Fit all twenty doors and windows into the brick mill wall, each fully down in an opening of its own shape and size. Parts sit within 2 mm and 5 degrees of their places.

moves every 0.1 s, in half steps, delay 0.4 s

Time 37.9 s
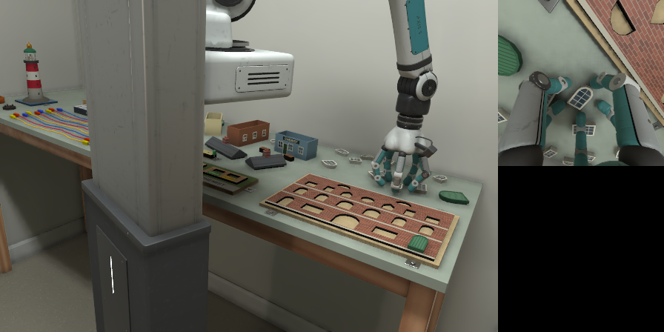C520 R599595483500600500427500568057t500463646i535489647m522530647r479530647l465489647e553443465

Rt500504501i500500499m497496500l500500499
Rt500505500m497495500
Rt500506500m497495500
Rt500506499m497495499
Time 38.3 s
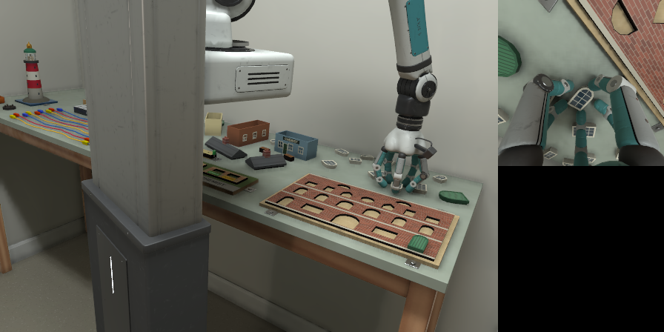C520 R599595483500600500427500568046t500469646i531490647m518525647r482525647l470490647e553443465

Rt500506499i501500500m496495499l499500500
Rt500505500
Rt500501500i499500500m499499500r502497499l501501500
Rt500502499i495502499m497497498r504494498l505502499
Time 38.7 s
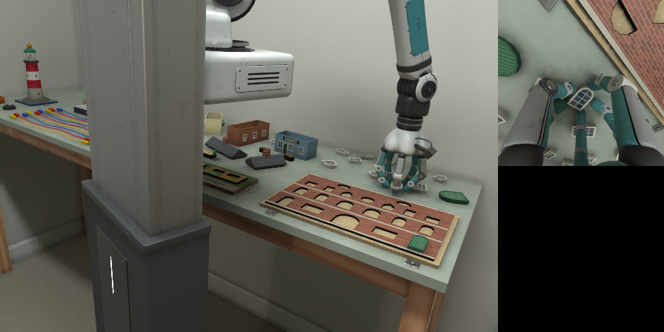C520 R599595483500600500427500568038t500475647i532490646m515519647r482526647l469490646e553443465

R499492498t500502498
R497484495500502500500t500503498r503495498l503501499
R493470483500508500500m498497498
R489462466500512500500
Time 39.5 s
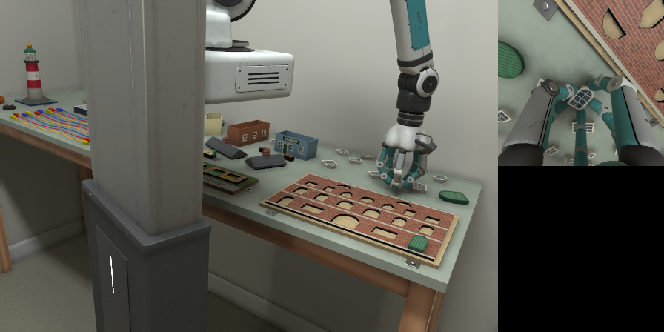C520 R598591481500600500429500571033t500478646i531490646m512517646r482524647l470490646e552440464

R468492408500538500500
R469496410500538500500
R469500410498538501500
R469502410498538501500
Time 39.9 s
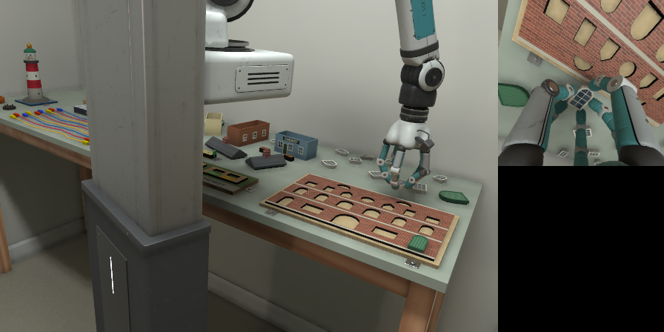C520 R593586465500600500446500584033t500478646i531490646m512517646r482524647l470490646e549433456

R472506417500540500500i496500499m499497499r503497498l503502499
R476506429500540500500
R481506452498538501500
R489502474498540501500
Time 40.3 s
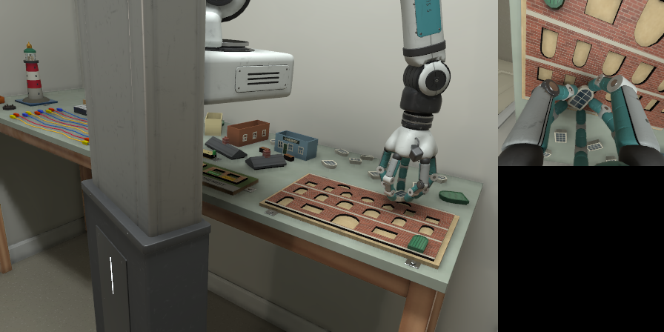C520 R587586446500600500472500596033t500478646i531490646m512517646r482524647l470490646e548429444

R495500489500552500500
R497498495499566498500
R499498498498580501500
R498498501500588500500
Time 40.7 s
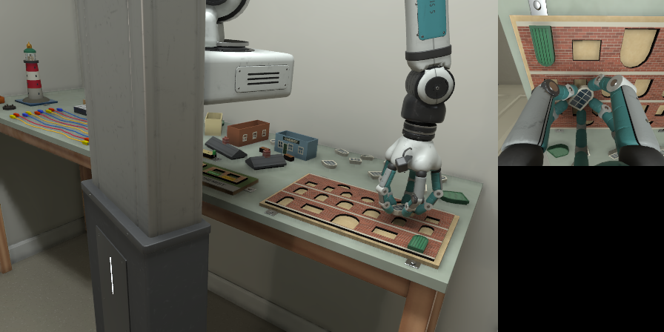C520 R583587433500600500498500600033t500478646i531489646m513517646r483525647l470490646e548429435

R498500501500590500500i497502499r502496499l503500499
R497500499500592500500
R499498498500592500500
R499498498500592500500
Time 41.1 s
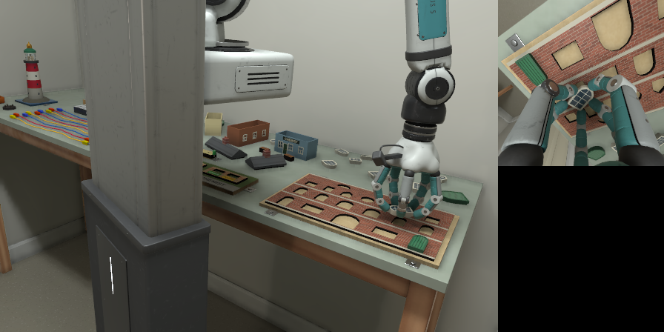C520 R582587432500600500551500586033t500478646i531489646m513517646r483525647l470491646e548429434

R497498499500592500500
R497498499500592500500
R497498499500590500500
R499498498500590500500
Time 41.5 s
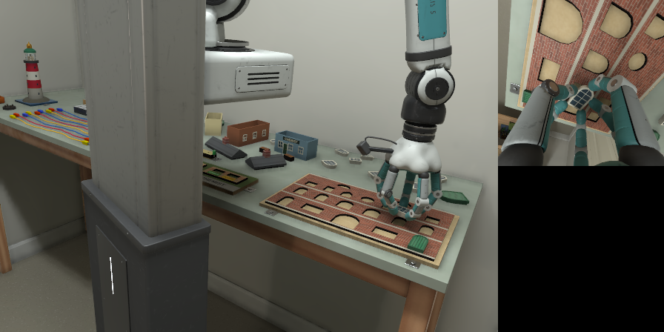C520 R582588432500600500594500535033t500478646i531490646m513517646r482525647l470490646e548429434

R499498498500584500500
R500500500500574500500
R498504501499558498500
R497508499499540498500
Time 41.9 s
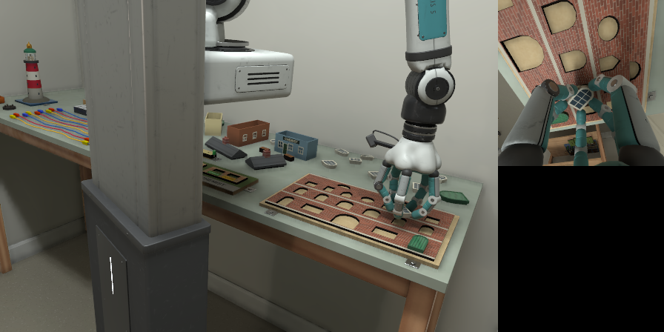C520 R582588432500600500595500468033t500478646i531490646m513517646r482525647l470490646e548429434

R497510499502524499500
R499508498502514499500i496501498l503502499
R499502498500508500500
hold
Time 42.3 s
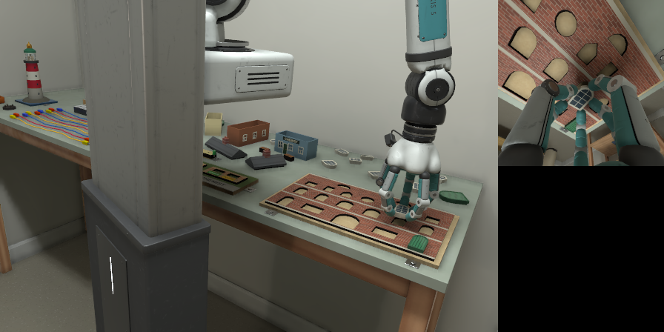C520 R582588432500600500571500429033t500478646i531490646m513517646r482525647l470490646e548429434

hold
hold
hold
R497504499
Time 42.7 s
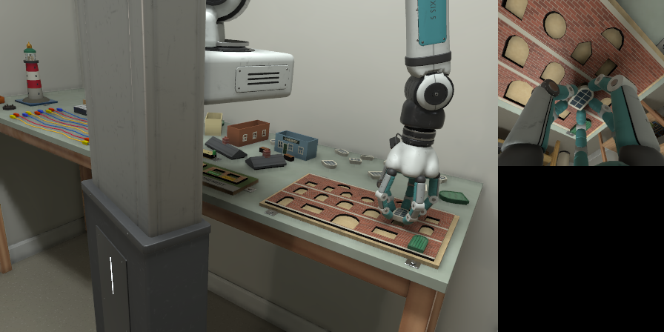C520 R582590432500600500561500420033t500478646i531490646m513517646r482525647l470490646e549431434

R499508498t500502499i497501499r502497499l502501499
R499510498t500501500i499500500m500499500r501499500l501500500
R497508499t500499500i501500500m500501500r500501500l499500500
R497506499
R497504499t500499500i501500500m501501500r499501500l499500500
Rt500499500m501501500l499500500
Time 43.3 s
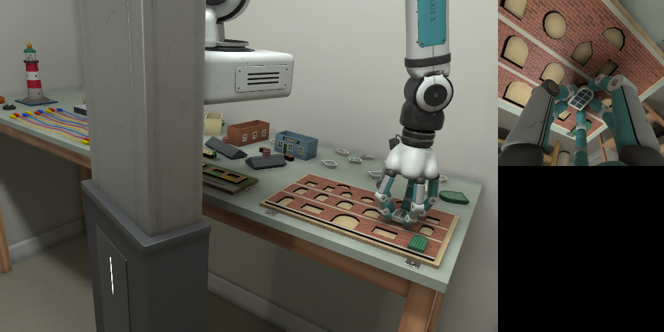C520 R582591432500600500561500420033t500478646i531490646m513517646r482525647l470490646e550432434

Rt500497500i503499500m502502500r498502500l497499500
Rt500491500i507498500m505507500r495506500l494498500
Rt500489500i508497500m507510500r493508499l492497500
Rt500491500r494508499l495498500
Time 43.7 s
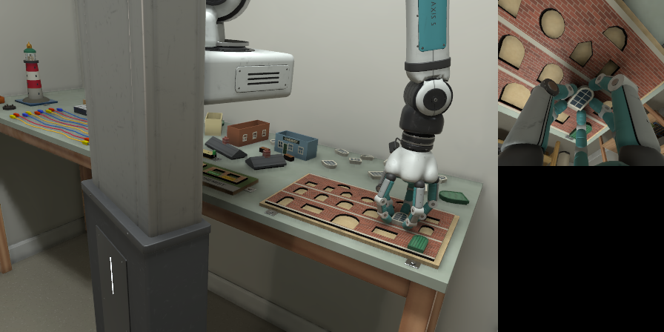C520 R582593432500600500561500420036t500476647i532489646m514518647r482526647l469490646e551433434

Ri502499500r498503500l498499500
R500498500i499500500r501499500l501500500
R501492502i498501500r502496500l502501500
R502486506t500498500i499501500m501502500r502497500l501500500
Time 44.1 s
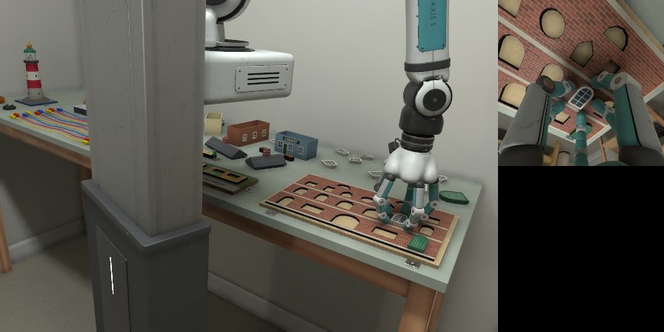C520 R582593432500600500561500420050t500468647i538488646m518524647r478531647l464488646e551433434

R509476520i499501500m501502500l501500500
R522470538i499501500l501500500
R538474561500498500500i498501500
R549480581i498501500
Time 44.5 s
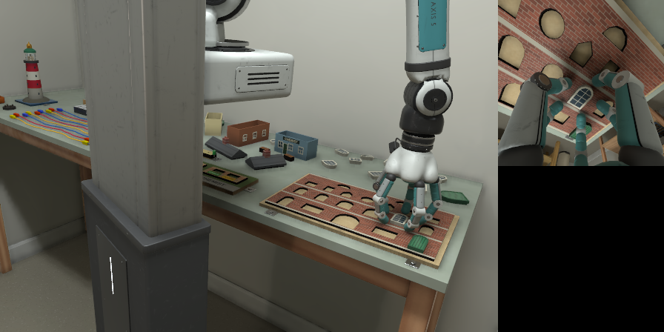C520 R582592432500600500561500420059t500464647i539487646m521529647r477532646l462488646e551433434

R554486589
R555492591
R555498591
R554504592
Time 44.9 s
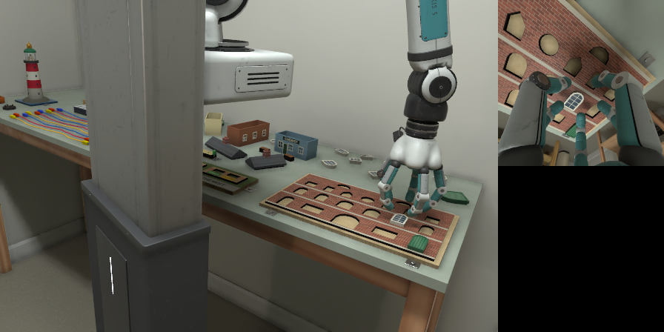C520 R587587440500600500561500421060t500462647i538488646m522530647r478531646l463488646e549430439

R554510589
R552514586
R545516576
R538516561
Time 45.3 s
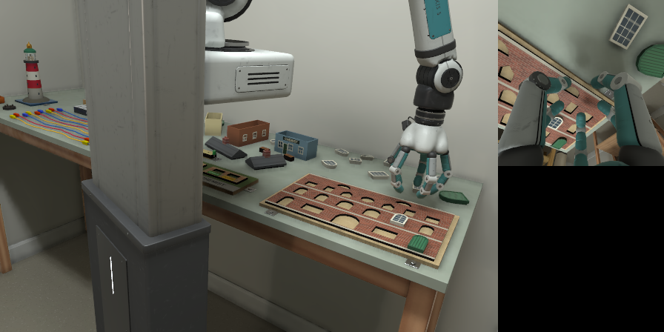C520 R599586460499600499561500421060t500462647i537489646m522530647r478531646l464488646e551434451

R525514539
R510508518
R501502504
R500498500
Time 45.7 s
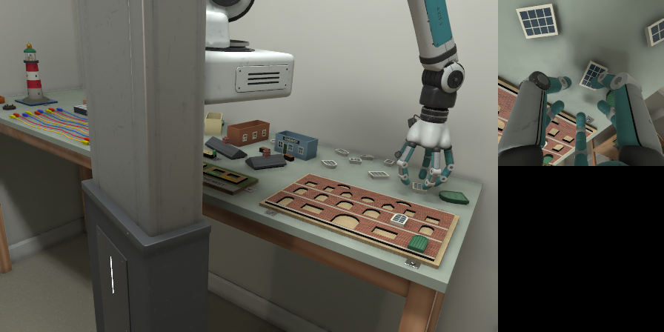C520 R611589478499600499561500421060t500462647i537489646m522530647r478531646l464488646e555443460

hold
hold
R499508498
R501516497
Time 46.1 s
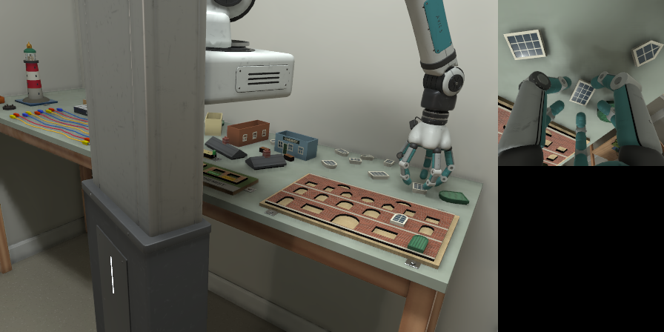C520 R614591484500600500561500421060t500462647i537489646m522530647r478531646l464488646e556447463

R501518497
R499514498t500502500m499498500r501499500l501501500
R499508498t500505500i496501500m497496500r503496500l504502500
R499504498t500505500m497496500
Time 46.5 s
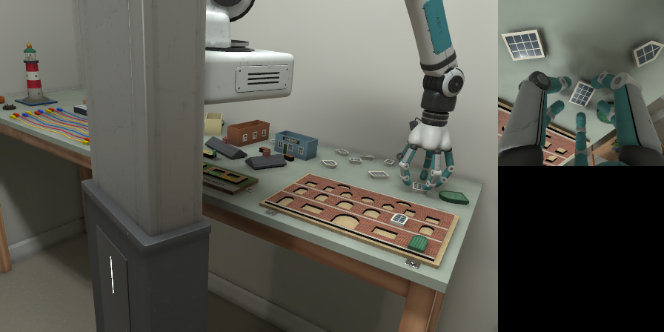C520 R614592484500600500561500421060t500462647i537489646m522530647r478531646l464488646e556447464

Rt500505500m497496500r503496500l504501500
Rt500505500i496501500m497496500r503496500l504501500
Rt500505500m497496500r503496500l504501500
Rt500505500i501500500m497496500r500500501l504501500
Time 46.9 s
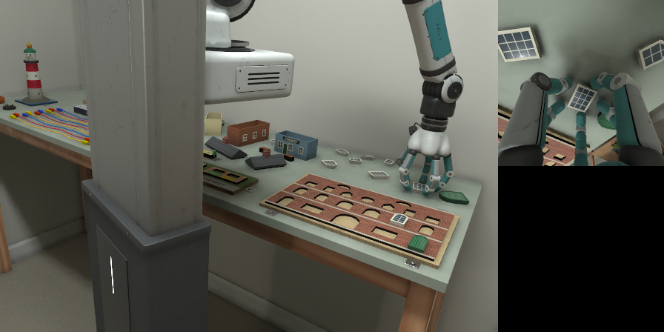C520 R614595484500600500561500421054t500465647i535489646m521528647r479529646l466489646e558450464

Rt500505500m497496500r500501500l500500501
Rt500505500m497496500l499500500
Rt500505500m497495500
Rt500502499i498500500m498497499r503496499l504501499
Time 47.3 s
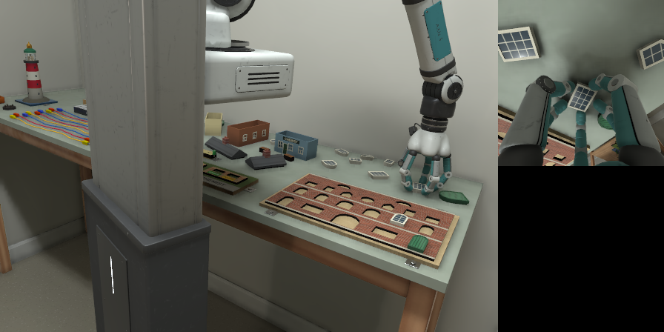C520 R614595484500600500561500421044t500471647i532489647m517524647r482525647l469490647e558450464

Rt500503498i495501499m497495497r504494498l507502498
R498492497
R497484495500498500500i497501499m497496497r503496498l504501499
R490472485500490500500l503501499
R480464470500482500500
